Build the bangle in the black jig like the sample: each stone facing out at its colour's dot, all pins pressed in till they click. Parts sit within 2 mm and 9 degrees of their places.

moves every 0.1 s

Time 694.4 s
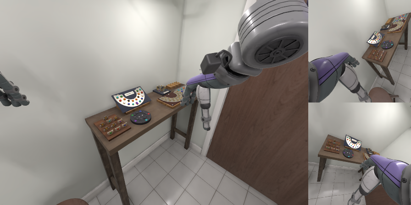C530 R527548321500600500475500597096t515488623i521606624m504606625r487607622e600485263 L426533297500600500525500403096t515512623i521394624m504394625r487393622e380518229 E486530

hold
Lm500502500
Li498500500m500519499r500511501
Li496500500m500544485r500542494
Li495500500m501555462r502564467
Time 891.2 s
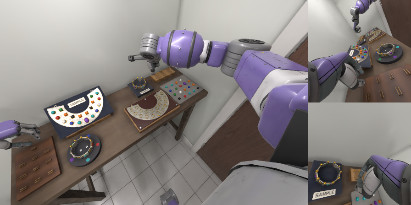C552 R496601380514599502496499600000t518536606i519554608m506544565r489542558e562547328 L385608292512598516440520422015t515469624i524439625m506438625r490460566e387551201 E466552

R462501441499480500500e497505500
R463501442499479500500e492504501
R463501444499479500500
R463501444499478500500
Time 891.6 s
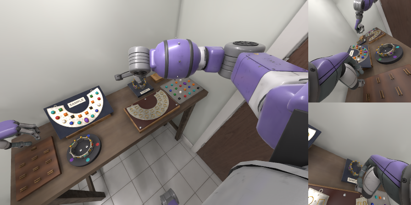C552 R481601357513599506467499594000t518536606i519554608m506544565r489542558e560549329 L385608292512598516440520422015t515469624i524439625m506438625r490460566e387551201 E466552

R464501445499479499500
R464500444499478500500
R464500444499479500500e474506502
R464501443499479500500e469506501
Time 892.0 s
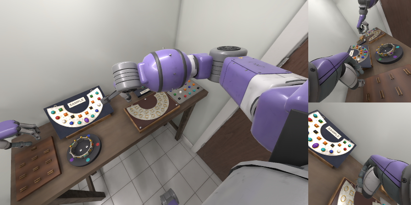C552 R466601334511599509440500580000t518536606i519554608m506544565r489542558e551552329 L385608292512598516440520422015t515469624i524439625m506438625r490460566e387551201 E466552

R463500443500480500500e463507500
R462501442500482500500e459510497
R463501443500484500500e454510494
R462503442499487500500e450511490
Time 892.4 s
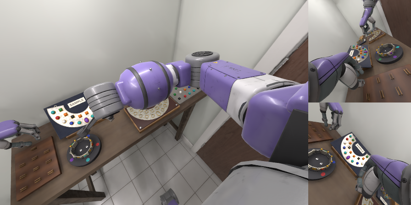C552 R451601311509599512422500563000t518536606i519554608m506544565r489542558e535556328 L385608292512598516440520422015t515469624i524439625m506438625r490460566e387551201 E466552

R462507441499489500500e447513485
R466515448499492501500e453515480
R474522460500496500500
R484522476500498500500
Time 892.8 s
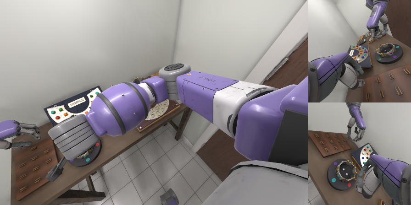C552 R438608291508599512417500556000t518536606i519554608m506544565r489542558e516562321 L385608292512598516440520422015t515469624i524439625m506438625r490460566e387551201 E466552

R493516489
R499508498
R501503500
hold
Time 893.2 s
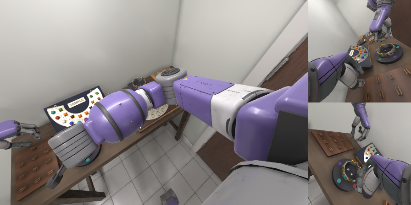C552 R438611290508599512417500555000t518536606i519554608m506544565r489542558e514564319 L385608292512598516440520422015t515469624i524439625m506438625r490460566e387551201 E466552

hold
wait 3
R500500500499500499500
R499501500497500497500
R499502500496500496500
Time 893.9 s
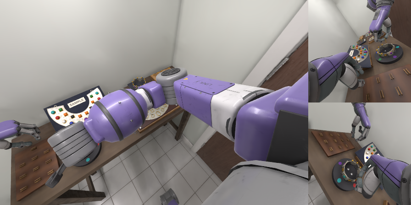C552 R438611290510599510417503555000t518536606i519554608m506544565r489542558e513564319 L385608292512598516440520422015t515469624i524439625m506438625r490460566e387551201 E466552

R500504500
R500506500
R500506501
R500506501
